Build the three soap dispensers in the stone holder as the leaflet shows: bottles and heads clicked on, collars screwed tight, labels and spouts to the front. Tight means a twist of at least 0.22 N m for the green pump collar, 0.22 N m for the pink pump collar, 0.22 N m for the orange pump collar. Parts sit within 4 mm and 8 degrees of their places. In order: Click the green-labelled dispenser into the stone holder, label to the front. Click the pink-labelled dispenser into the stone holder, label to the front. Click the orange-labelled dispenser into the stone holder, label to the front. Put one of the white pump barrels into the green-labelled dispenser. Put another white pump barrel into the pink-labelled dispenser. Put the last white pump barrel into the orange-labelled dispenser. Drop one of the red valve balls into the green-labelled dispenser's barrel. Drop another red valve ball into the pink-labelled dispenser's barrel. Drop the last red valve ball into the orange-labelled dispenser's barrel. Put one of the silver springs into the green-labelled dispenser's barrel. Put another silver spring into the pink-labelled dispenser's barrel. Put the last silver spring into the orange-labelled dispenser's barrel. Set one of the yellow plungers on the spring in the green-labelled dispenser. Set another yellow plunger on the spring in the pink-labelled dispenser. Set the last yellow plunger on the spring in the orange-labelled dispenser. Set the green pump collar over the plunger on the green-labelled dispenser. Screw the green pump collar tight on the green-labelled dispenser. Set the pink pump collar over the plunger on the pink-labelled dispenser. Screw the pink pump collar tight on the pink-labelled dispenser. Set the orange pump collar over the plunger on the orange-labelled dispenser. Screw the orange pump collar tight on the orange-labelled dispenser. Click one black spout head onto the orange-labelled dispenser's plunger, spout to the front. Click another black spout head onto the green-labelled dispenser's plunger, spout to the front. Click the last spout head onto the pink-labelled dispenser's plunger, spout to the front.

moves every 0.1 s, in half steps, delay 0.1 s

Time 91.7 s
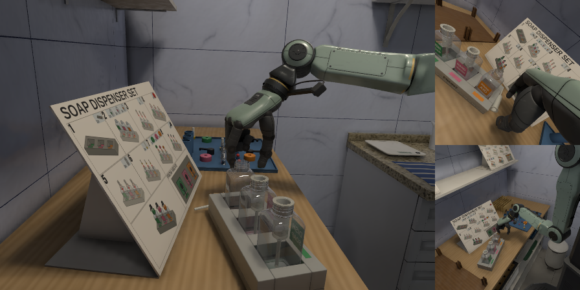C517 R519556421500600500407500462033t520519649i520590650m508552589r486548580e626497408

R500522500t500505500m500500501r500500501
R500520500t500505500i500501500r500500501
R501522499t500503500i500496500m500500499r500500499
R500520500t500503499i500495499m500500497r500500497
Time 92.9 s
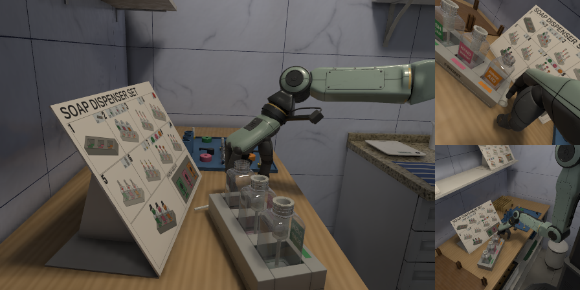C517 R520570422500600500407500462028t520524649i520589650m508552590r487548579e626497409

R529500511
R528500512
R527500513
R528502512
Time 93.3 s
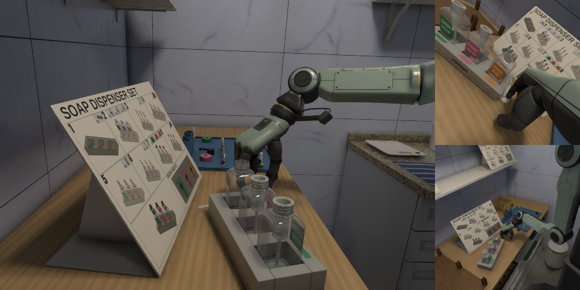C517 R526571424499600500407499462028t520524649i520589650m508552590r487548579e630497407

R527500511
R527500511
R528500512
R520494509
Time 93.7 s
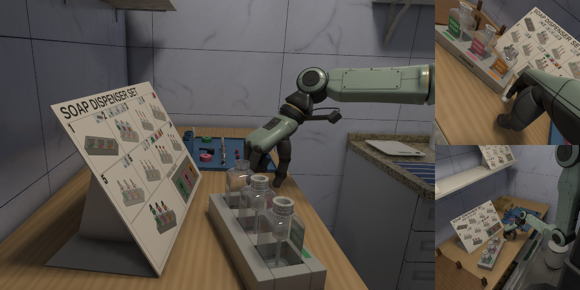C517 R532571427499600500407499462028t520524649i520589650m508552590r487548579e633497404

R506482503
R499482499
R499492499
hold
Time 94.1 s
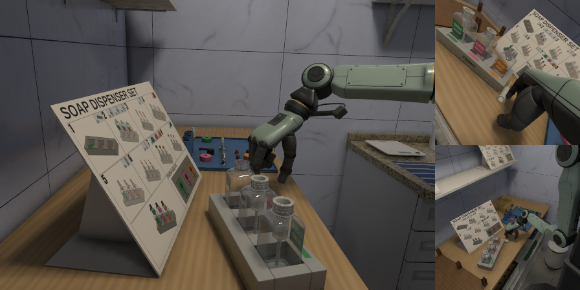C517 R534568428499600500407499462028t520524649i520589650m508552590r487548579e635496403

hold
R500490500500494503500
R499482499498486507500t500502500i500499500
R499484496497478511500i500498500m500500499
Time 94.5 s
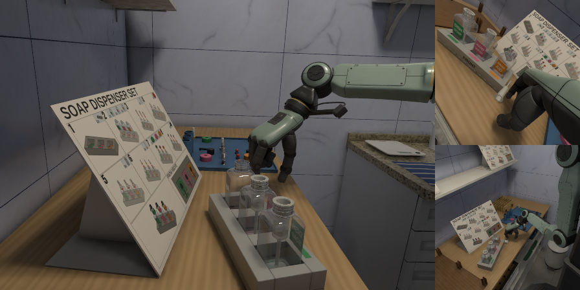C517 R534567428499600500408499461028t520524649i520589650m508552590r487548579e635496403

R499492496498470516500t500504500i500496500m500500497r500500498
R499500496500468517500t500501500i500498500m500501500r500500501
R496502496500466517500t500504500i500497500m500501500r500500499
R496502496502466517500t499499500i499500500m500500502r500500501
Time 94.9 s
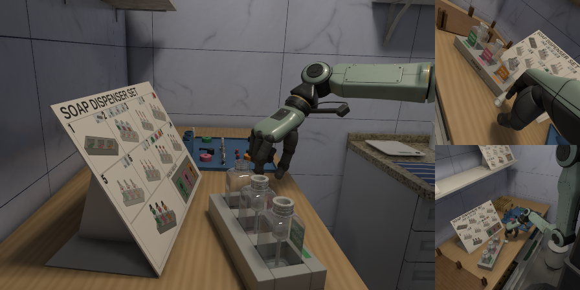C517 R534565426488599498419489443023t520527649i520586650m508552588r487548579e633497403

R497504494502468517500
R499506496502468517500t500498500
R499504496504468518500t500499500
R497504494507468519500
